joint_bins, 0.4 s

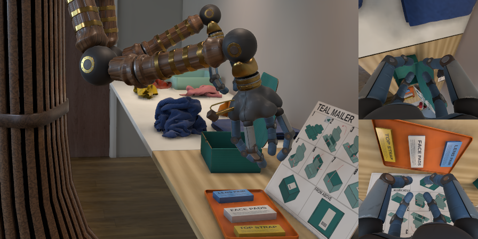R joints 47 22 -24 87 22 -94 -87, 690 -502 963, 29 12 -95, 35 91 22, 49, tips 0 -34 179, 35 0 179, 0 34 179, -35 0 179. L joints 18 -1 -14 122 13 -103 -124, 580 211 1022, 32 -19 -93, 57 82 2, 40, tips 0 30 179, 30 0 178, 0 -30 178, -29 0 179. Torso joints 575. Base. Camera 615 -1854 1323, -10 97 -20, 99 11 3

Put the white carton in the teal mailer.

127 125 128 99 127 157 115 104 128 115 128 142 128 128 128 142 128 114 128 128 128 128 128 128 128 128 128 52 128 128 128 128 128 128 128 128 128 128 128 128 128 128 128 128
